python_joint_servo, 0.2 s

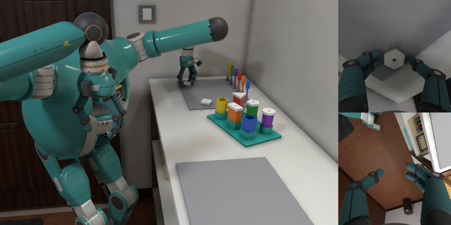R joints 115 90 -58 117 116 -106 41, 401 -273 1068, 0 0 -100, 95 31 0, 48, tips 0 -33 145, 12 32 147, -12 33 146. L joints 124 51 109 129 -96 -73 -65, 120 550 876, 0 -1 -100, -7 -100 0, 58, tips 0 38 146, 12 -37 147, -12 -37 146. Torso joints 406. Base. Camera 922 -712 1434, -53 73 -44, 81 59 1
right.servo_j([2.000, 1.568, -1.012, 2.043, 2.029, -1.852, 0.718])
right.gripper.move(0.048)
right.move_thumb(0.000, -0.033, 0.145)
right.move_index(0.012, 0.032, 0.147)
right.move_middle(-0.012, 0.033, 0.146)
left.servo_j([2.159, 0.882, 1.897, 2.256, -1.684, -1.268, -1.126])
left.gripper.move(0.058)
left.move_thumb(0.000, 0.038, 0.146)
left.move_index(0.012, -0.037, 0.147)
left.move_middle(-0.012, -0.037, 0.146)
torso.move(0.406)
base.move(0.000, 0.000, 0.000)

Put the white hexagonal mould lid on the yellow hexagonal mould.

right.move_index(0.012, 0.032, 0.146)
right.move_middle(-0.012, 0.032, 0.146)
left.servo_j([2.161, 0.884, 1.897, 2.261, -1.677, -1.267, -1.134])
left.move_middle(-0.012, -0.038, 0.146)
